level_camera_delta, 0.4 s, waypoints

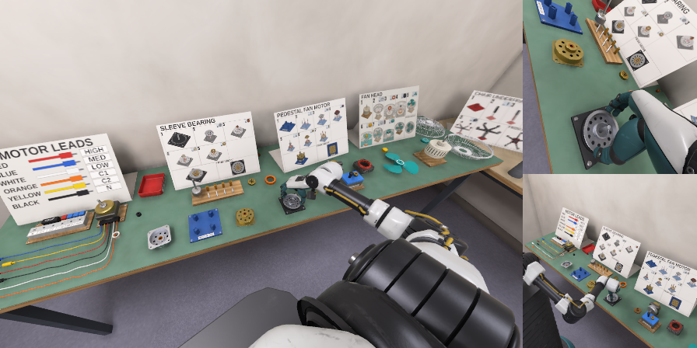R 137 664 503, 1 100 -1, -85 1 53, 65, tips 15 7 124, 24 87 126, 6 86 125, -10 40 66, -21 40 59. Base. Head -34 45. Camera 708, 0 72 70, 100 0 0

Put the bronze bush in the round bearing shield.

R503467509500523501499t500497500i500487500m500503500r500500500l499500500 B500500500
